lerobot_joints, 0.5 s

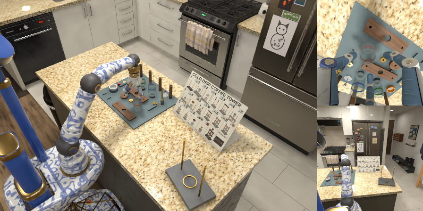R joints -3 30 15 75 -7 76 -73, 564 112 139, -1 0 -100, -1 100 0, 71, tips 0 -43 146, 38 22 146, -38 22 146. Torso joints 516. Base. Camera -107 -896 1163, 48 56 -68, 76 -65 0
{"j1.pos": -2.7, "j2.pos": 29.8, "j3.pos": 14.8, "j4.pos": 75.4, "j5.pos": -7.2, "j6.pos": 76.3, "j7.pos": -73.1, "grip.pos": 50, "thumb_x.pos": 0.0, "thumb_y.pos": -43.4, "thumb_z.pos": 146.4, "index_x.pos": 37.7, "index_y.pos": 21.9, "index_z.pos": 146.2, "middle_x.pos": -37.7, "middle_y.pos": 21.7, "middle_z.pos": 146.2, "t1.pos": 516.3, "forward.pos": 0.0, "left.pos": 0.0, "turn_left.pos": 0.0}

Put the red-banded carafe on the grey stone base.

{"j1.pos": -3.5, "j2.pos": 31.3, "j3.pos": 14.6, "j4.pos": 75.2, "j5.pos": -7.5, "j6.pos": 74.4, "j7.pos": -71.5, "grip.pos": 50, "thumb_x.pos": 0.0, "thumb_y.pos": -43.5, "thumb_z.pos": 146.3, "index_x.pos": 37.9, "index_y.pos": 21.9, "index_z.pos": 146.2, "middle_x.pos": -38.0, "middle_y.pos": 21.8, "middle_z.pos": 146.2, "t1.pos": 516.4, "forward.pos": 0.0, "left.pos": 0.1, "turn_left.pos": 0.0}
